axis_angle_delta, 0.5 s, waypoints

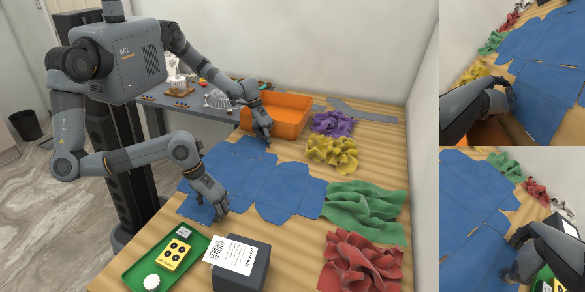R 500 -202 24, -19 0 -98, 98 0 -19, 52, tips 17 12 123, 27 81 125, 6 81 124, -16 81 121. L 481 255 14, -8 5 -100, -91 39 9, 0, tips 35 -77 95, 30 -114 117, 6 -40 65, -13 -38 59. Base. Camera 828 -689 639, -42 72 -55, 88 48 -4

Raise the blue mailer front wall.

right position: -0.6 0.0 0.1; rotation: 0.18 0.98 0.11 0.2; thumb: 0.0 0.0 0.0; index: 0.0 0.0 -0.1; middle: 0.0 0.0 0.0; ring: 0.0 0.0 0.0
left position: -0.5 0.0 0.1; rotation: -0.19 0.96 -0.18 0.1; thumb: 0.0 0.0 0.0; index: -0.1 0.5 0.4; middle: 0.0 0.0 0.0; ring: 0.0 0.0 0.0
base: 0.0 0.0 0.0
